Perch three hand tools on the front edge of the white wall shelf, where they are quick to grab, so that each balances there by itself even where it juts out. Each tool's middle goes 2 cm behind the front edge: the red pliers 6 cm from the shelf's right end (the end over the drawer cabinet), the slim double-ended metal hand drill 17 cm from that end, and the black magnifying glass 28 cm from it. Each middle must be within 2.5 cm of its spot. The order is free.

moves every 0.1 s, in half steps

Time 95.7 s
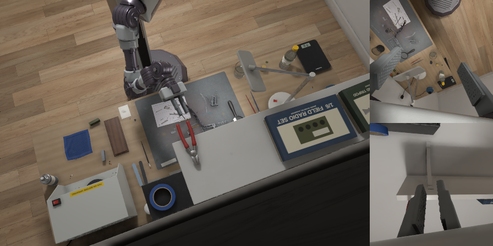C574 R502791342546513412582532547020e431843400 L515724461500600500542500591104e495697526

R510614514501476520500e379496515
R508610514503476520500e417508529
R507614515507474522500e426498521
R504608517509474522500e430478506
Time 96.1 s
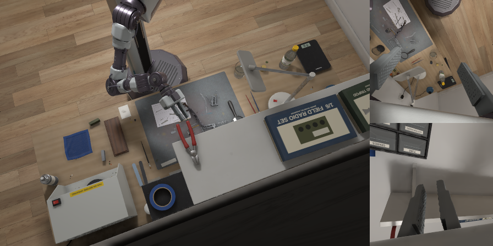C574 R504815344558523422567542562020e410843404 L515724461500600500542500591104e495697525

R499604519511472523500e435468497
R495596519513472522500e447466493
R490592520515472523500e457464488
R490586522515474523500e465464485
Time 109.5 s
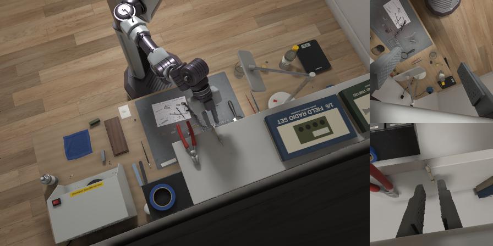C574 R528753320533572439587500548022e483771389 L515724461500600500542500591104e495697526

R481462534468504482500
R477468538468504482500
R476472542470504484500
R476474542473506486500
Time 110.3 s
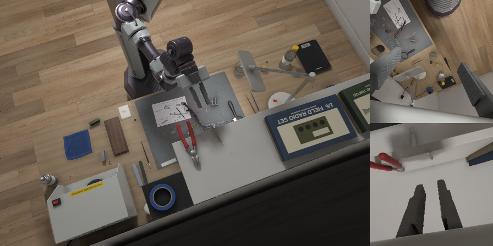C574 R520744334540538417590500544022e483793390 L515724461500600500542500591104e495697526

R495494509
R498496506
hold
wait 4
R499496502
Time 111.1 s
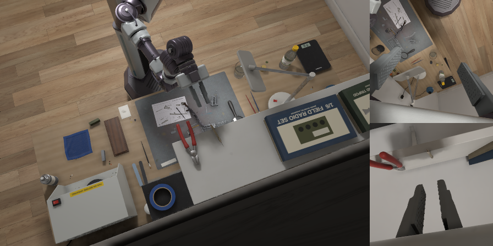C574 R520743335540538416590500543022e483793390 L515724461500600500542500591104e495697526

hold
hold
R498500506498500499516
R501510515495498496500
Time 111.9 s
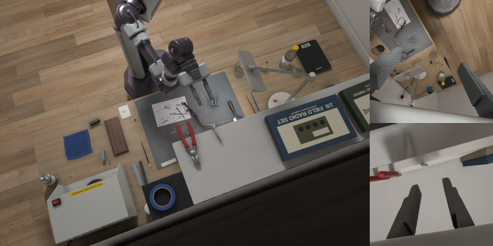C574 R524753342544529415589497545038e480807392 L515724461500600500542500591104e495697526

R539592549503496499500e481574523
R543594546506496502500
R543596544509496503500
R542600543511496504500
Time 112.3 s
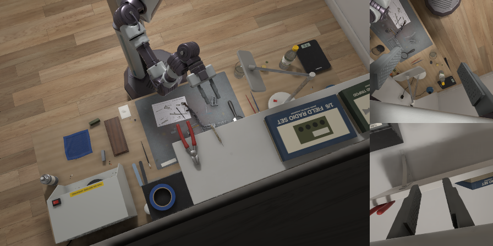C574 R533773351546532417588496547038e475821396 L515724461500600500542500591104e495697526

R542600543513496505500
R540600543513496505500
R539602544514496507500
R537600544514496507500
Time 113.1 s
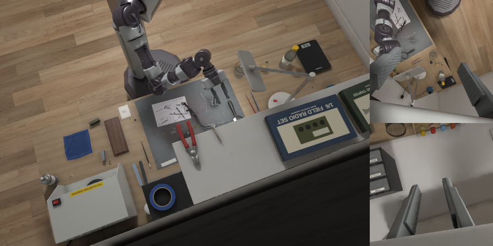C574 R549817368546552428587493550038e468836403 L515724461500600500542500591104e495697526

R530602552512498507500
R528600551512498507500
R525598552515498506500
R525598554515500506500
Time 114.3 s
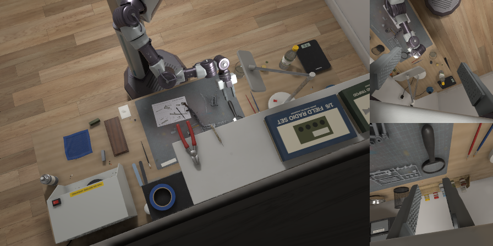C574 R568881397529574439592497540038e478839415 L515724461500600500542500591104e495697525

R519562501502510505500
R513544494500508504500
R508530496501506503500
R503512499
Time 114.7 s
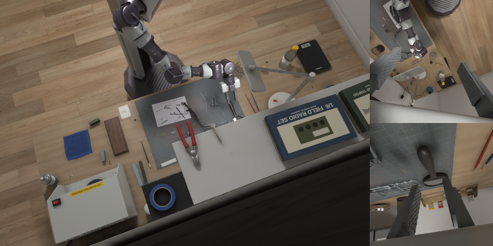C574 R572892396522575438594500533038e485837420 L515724461500600500542500591104e495697525

R499502502500500500500
hold
hold
R502504490
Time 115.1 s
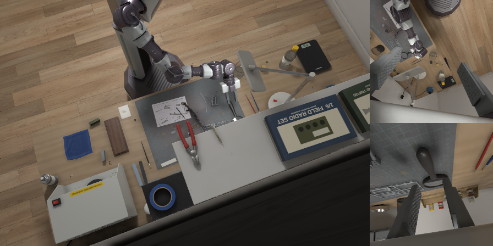C574 R572893396522575438594500533038e485837420 L515724461500600500542500591104e495697525

R507514477500498500500
R512524462e520480499
R517532455500498500500
R517536455500498500500
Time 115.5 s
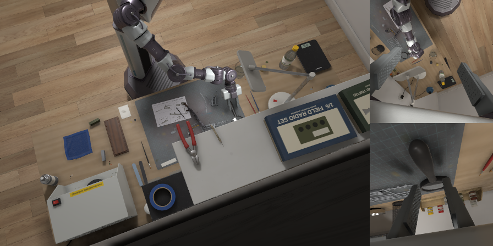C574 R575900387522575438594500534038e488834420 L515724460500600500542500591104e495697525

R511536464
R507528475
R505518487
R501508496
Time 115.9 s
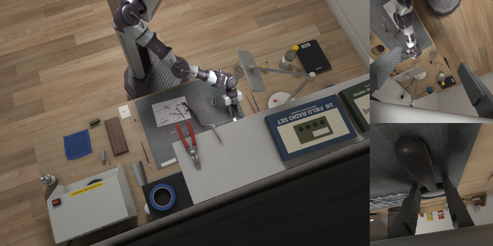C574 R577906382523576439594500535038e494831424 L515724461500600500542500591104e495697525

hold
hold
hold
R497498501500500500462
R497500501
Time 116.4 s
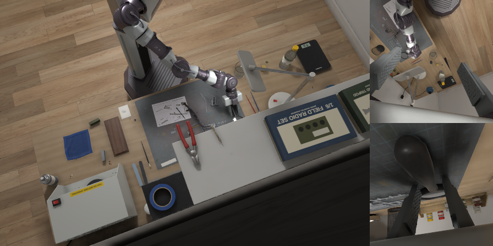C574 R577906381523576439594500535036e494831425 L515724461500600500542500591104e495697525

R499500502
R499498502
hold
hold
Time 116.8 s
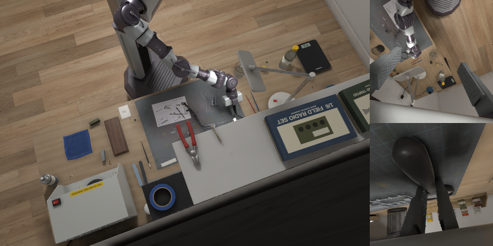C574 R577906381523576439594500535017e494831425 L515724461500600500542500591104e495697525

R497496501
hold
hold
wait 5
R497476501
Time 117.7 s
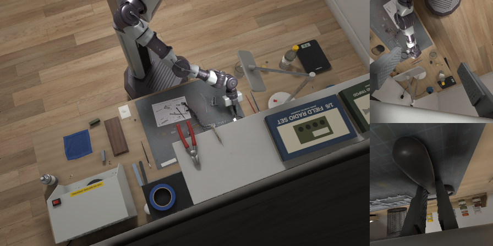C574 R577906381523576439594500535017e495831425 L515724461500600500542500591104e495697525

R496454500
R493424497495496496500
R486404493489494494500
R477392487486494491500
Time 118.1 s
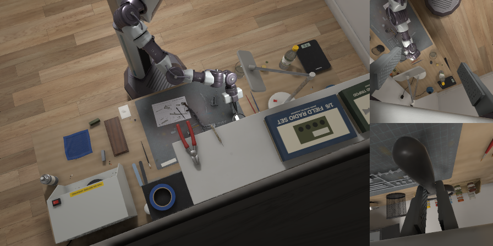C574 R576890380527572436593499538017e487832415 L515724460500600500542500591104e495697526

R471386485485494490500
R466388483485492490500
R464384482483492489500
R462386482485494490500
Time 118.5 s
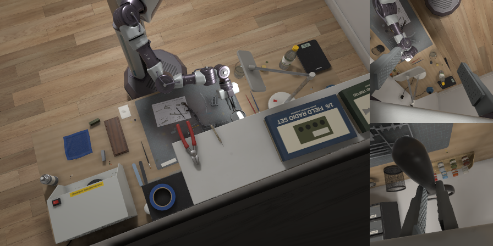C574 R568866376536562430590496543017e474830403 L515724460500600500542500591104e495697526

R461386483485496490500
R463386484484498492500
R467384486483498494500
R471384485485498494500
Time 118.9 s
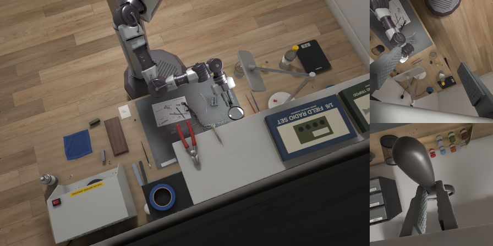C574 R561842372541552425589496546017e467827395 L515724460500600500542500591104e495697526

R471382485486500493500e493488489
R473382486486500493500e502490494
R474382488487500495500e507486494
R475380486487502495500e514480492
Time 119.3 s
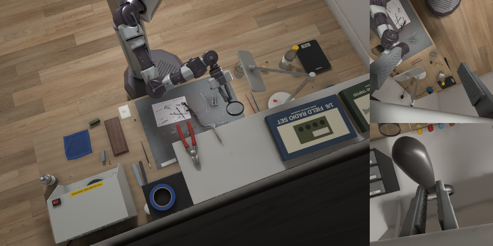C574 R555818369544543421588496547017e466825394 L515724460500600500542500591104e495697526

R478380485487502495500e519478494
R480382486489502496500e523474496
R478380483491500497500e527470497
R478384483491500497500e529468498
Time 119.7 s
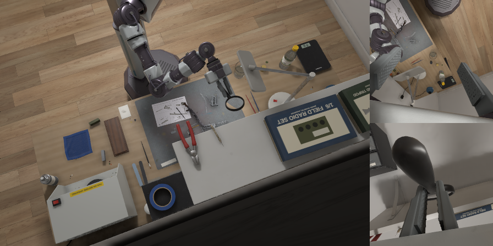C574 R551793365544536418588497547017e471820393 L515724460500600500542500591104e495697525

R478382479491502497500
R480386473
R482390468497502501500
R484396456501502503500
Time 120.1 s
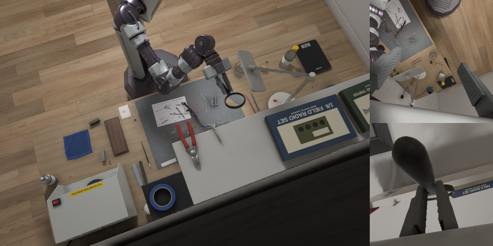C574 R547770358543534416589499546017e479812393 L515724460500600500542500591104e495697526

R487402444504502506500
R490418430514502509500
R493434421520500514500
R502456420526498516500
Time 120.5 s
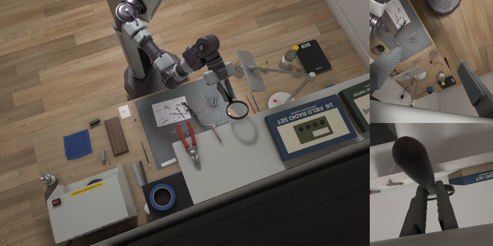C574 R546755342539548421589501545017e488795394 L515724460500600500542500591104e495697526

R512474423529496519500
R524494436530492517500
R532510448527490514500
R536522462521490512500
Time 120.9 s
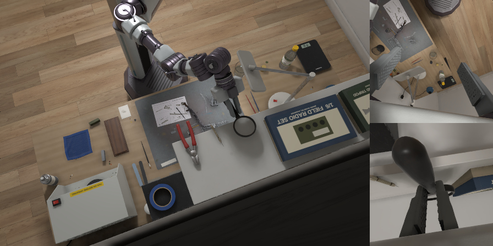C574 R551755328536568436586501551017e490773394 L515724460500600500542500591104e495697526

R529526473518490509500
R522524482515490506500
R513520488509494503500
hold
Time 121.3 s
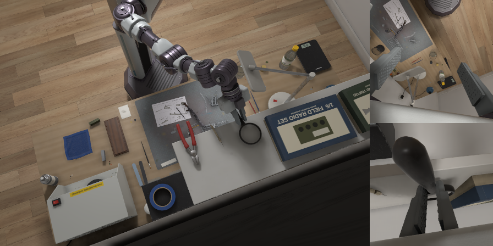C574 R556760324537576446583500556017e489760396 L515724460500600500542500591104e495697526

R499504502500500500500
hold
hold
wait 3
R497498507
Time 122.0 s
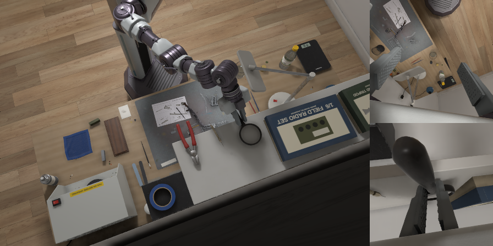C574 R556760323537575446583500556017e489760396 L515724460500600500542500591104e495697526

hold
hold
hold
R496500505
R496504505
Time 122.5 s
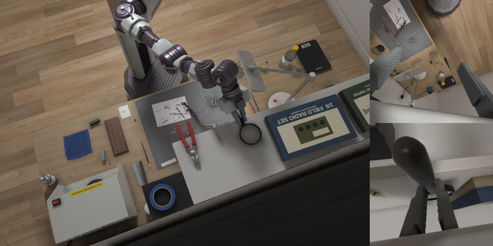C574 R556760324537575446583500556017e489760396 L515724460500600500542500591104e495697526

R496508505
R498508506
R498508506
R498508506
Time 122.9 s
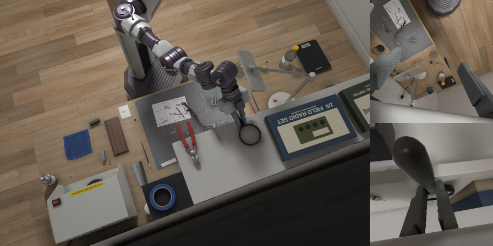C574 R556762324537575445583500556017e489763395 L515724460500600500542500591104e495697526

R496508505
R498498506500500500500
R499498504
hold
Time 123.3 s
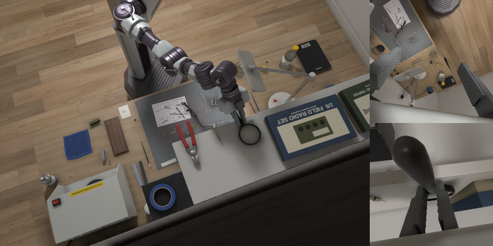C574 R556762324537575445583500556017e490764395 L515724461500600500542500591104e495697526

hold
hold
hold
R496498505500500500514
hold
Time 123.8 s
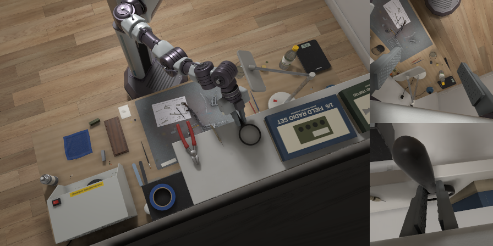C574 R556762324537575445583500556017e489764395 L515724461500600500542500591104e495697526

hold
hold
hold
hold
hold
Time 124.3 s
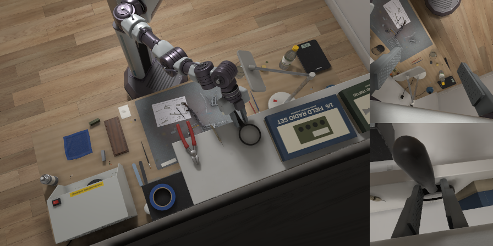C574 R556762324537575445583500556030e489763395 L515724461500600500542500591104e495697526

R499498504
R499494504
R498484506494500498500
R496468511488500493500
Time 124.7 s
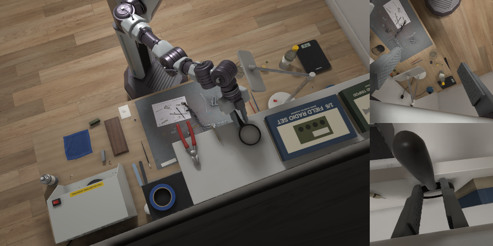C574 R556760324538573443583500556031e489763395 L515724460500600500542500591104e495697526

R490454522481498489500
R481444534478500485500
R470444551476506485500
R464448563476508485500
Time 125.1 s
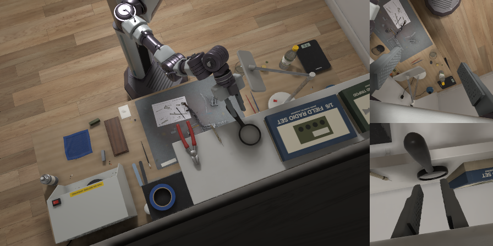C574 R552749332543558431584501554031e491774394 L515724460500600500542500591104e495697526

R461458571478508485500
R462464567481508489500
R468470558485508490500
R472474547488506493500
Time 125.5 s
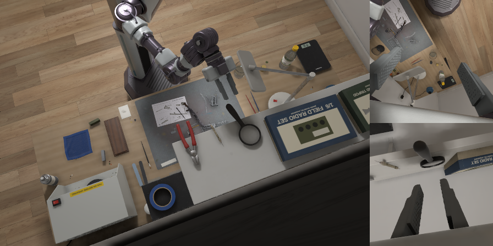C574 R544742344544545422587500549031e491784395 L515724461500600500542500591104e495697526

R478482537491504495500
R486488525
R493494512498502499500
hold
